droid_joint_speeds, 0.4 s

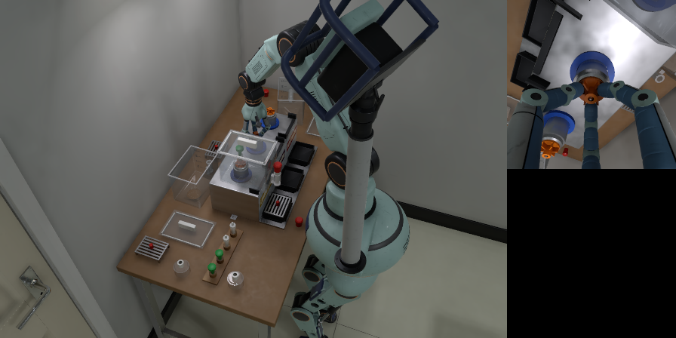R joints 31 28 109 2 39 -34, 389 -250 950, -3 -2 -100, 100 3 -3, 21, tips 0 -20 146, 16 8 145, -16 9 146. Torso joints 308. Base. Camera -87 936 2078, 26 -64 -72, -93 -36 -2

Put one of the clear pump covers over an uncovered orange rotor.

[0.00, -0.14, -0.03, -0.01, 0.16, 0.01, 0.78, 0.000, -0.015, 0.003, 0.016, 0.011, 0.003, -0.016, 0.011, 0.003, 0.000, 0.000, 0.000, 0.000]
